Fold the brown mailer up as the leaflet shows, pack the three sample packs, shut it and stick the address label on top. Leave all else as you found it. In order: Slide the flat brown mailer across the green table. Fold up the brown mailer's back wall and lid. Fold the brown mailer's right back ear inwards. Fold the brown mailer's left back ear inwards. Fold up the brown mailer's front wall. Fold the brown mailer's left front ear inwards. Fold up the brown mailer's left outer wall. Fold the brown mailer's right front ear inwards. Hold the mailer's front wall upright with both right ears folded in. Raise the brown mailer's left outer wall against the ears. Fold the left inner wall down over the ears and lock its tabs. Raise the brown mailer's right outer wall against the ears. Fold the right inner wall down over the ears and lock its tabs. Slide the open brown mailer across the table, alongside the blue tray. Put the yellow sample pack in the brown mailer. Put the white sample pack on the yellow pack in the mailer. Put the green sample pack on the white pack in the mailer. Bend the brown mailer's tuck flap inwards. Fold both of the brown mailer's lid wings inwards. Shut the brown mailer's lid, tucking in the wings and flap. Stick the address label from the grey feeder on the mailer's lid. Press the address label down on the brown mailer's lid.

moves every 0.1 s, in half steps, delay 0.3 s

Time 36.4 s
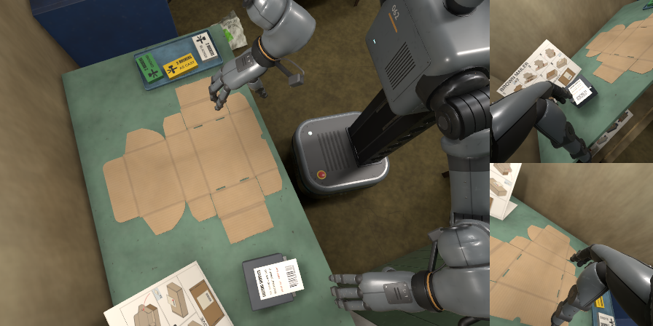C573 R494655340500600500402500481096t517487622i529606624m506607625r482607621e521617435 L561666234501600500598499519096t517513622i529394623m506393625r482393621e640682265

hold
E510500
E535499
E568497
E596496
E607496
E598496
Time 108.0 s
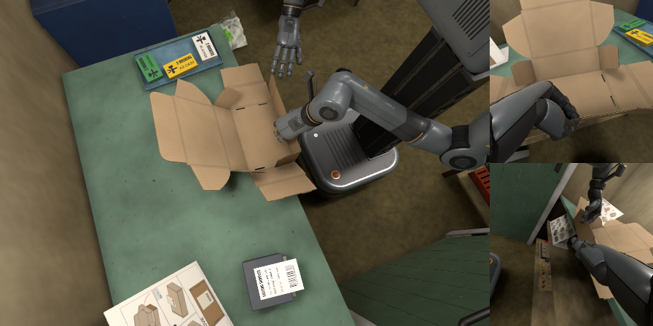C573 R533712411496599485480484403028t558603574i533643597m506653601r478648592e610641483 L529701342509591540583471547001t516464622i524451624m506443624r486437620e630664310

R428492453496474499500 Lm500506498
R437494441496468500500m500502499 Lt506473488i498519490r500501500
R455494435499464502500m500503497 Lm500502499
R474490430504460501500 Li499518491
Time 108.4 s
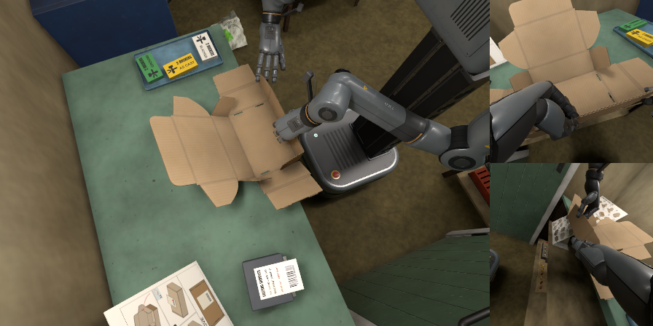C573 R517713406498599485490485402027t558603574i533643597m506651604r478644597e593646479 L528701342509591540583471547000t516464623i524451624m506446623r486438620e631665310

R493486429512460503500m500510487r500503497 Lt505471487i499518492m500502499r500501500
R502482439517466505500m500508490
R509486456514476503500m500509489r499505495
R510492480506490502500m500508489r499506493
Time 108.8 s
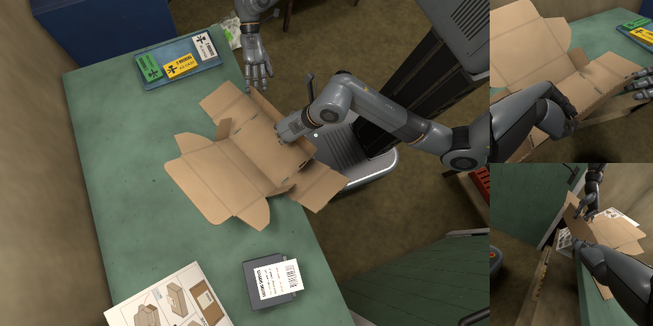C573 R506712396502599484512484402025t558603574i533643597m506647608r479639602e574648470 L529701341509591540582471548000t516465623i524450625m506450621r486439619e631664310

R513502511493508502500m500509488r499507492
R511508539485520500500m500509487r499508491
R497502557486516499500m500508488
R476492566486508499500m500506490r499505493 L500504504
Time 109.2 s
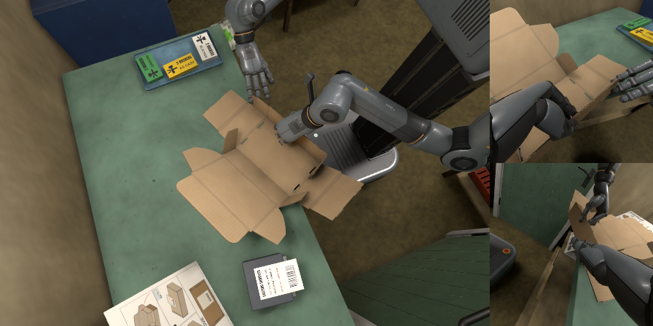C573 R505710390503600493525492403026t558603574i533643597m506648607r479639604e566648466 L529701340509591540582471549000t515464622i524447626m506449622r486440619e631664310

R464488555480500492500m500501497r500502497 Lt504473488i498521490r500501500
R459482533472498483500m500501498r500499500
R474474501467506474500m500499500
R496472473467518468500m500500499
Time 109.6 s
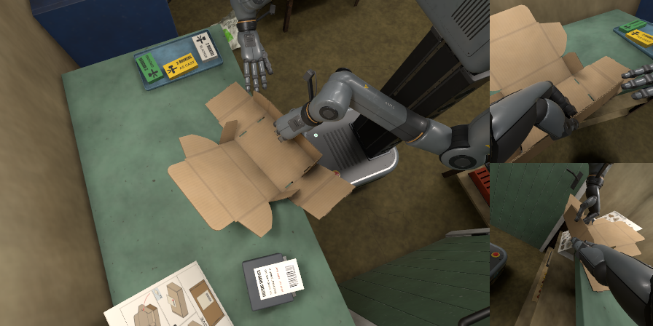C573 R504710400503598482514482403029t558603574i533643597m506655599r478647594e573647471 L529700343509591540583471548000t516463622i524447626m506448622r486440619e631665310

R509470461469526464500m500500499r500501498
R510470457470526462500m500500499r500501498
R499476448476524458500m500501499r500501498
R483484440481522454500m500501499r500502497
